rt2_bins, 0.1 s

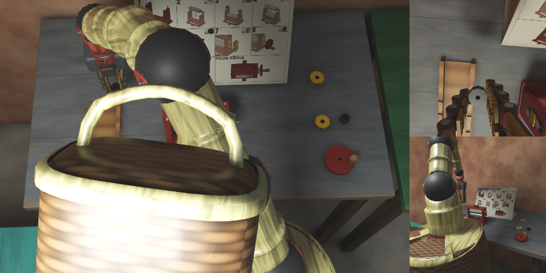R 603 218 169, 0 0 -100, -9 -100 0, 25. Base. Camera -95 162 1414, 37 -10 -92, -25 -97 0

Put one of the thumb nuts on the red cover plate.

0 115 116 136 128 128 125 224 128 128 128
